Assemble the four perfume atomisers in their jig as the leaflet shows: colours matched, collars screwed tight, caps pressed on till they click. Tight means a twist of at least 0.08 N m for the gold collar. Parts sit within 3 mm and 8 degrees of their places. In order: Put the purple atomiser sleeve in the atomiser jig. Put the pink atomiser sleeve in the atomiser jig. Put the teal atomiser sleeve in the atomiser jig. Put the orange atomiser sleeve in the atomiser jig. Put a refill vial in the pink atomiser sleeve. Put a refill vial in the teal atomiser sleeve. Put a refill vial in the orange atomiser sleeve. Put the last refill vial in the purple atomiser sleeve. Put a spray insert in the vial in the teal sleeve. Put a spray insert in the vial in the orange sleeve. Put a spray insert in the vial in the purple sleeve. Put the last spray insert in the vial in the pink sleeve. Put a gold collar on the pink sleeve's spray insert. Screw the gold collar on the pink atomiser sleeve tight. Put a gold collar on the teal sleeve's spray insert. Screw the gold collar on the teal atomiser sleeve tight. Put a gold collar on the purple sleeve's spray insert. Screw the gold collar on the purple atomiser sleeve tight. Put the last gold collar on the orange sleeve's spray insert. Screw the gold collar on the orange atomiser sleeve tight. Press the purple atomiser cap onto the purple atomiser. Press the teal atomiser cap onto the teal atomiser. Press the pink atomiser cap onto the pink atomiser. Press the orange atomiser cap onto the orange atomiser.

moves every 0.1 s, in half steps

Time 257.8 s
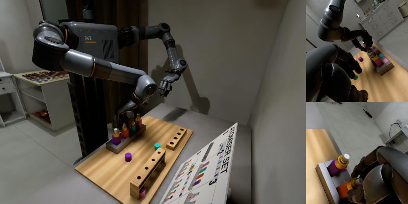C524 R469601397499600498400499496022t517526624i525565625m506565625r487540566e420518373 L518581456481594472550534580035t517480623i526427625m506428624r487460567e517493553

Rt501512497i500495498m500496498
Rr500500497
R500500500i500494499r500500497
Rt501509498
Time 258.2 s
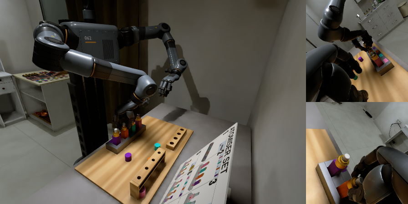C524 R469601397499600498400499496020t517528623i525565625m506565624r487540562e420518373 L518581456481594472550534580035t517480623i526427625m506428624r487460567e517493553

Rr500500497
hold
R500500500500508500500r500501497
R500500500500544500500
R497502499500584500500
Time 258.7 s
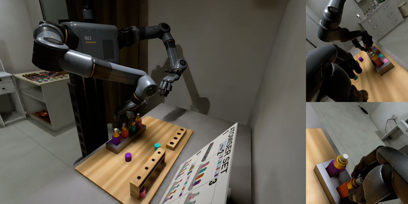C524 R469601398499600498401499510020t516528623i525565625m506565624r487541558e419519372 L518581457481594472550534580035t517480623i526427625m506428624r487460567e517493553

R497502499502602499500r500501499e457508480
R499502498502604499500
R497502499500606500500
R498502501500608500500e426496472
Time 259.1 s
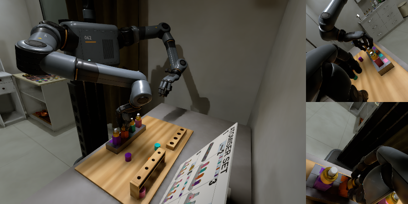C524 R468601397499600498437501577020t516528623i525565625m506565624r487542557e408521368 L518581456481594472550534580035t517480623i526427625m506428624r487460567e517493553

R498502501502606499500
R498502501502604499500
R498502501501606497500e411478482
R498500501501606497500
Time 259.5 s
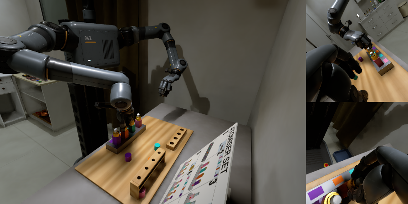C524 R468602398498600499512502599020t516528623i525565625m506565624r487542557e390518363 L518581456481594472550534580035t517480623i526427625m506428624r487460567e517493553

R497502499499596498500
R499502498499586498500
R500502500501580497500
R498502501501574497500e445514507
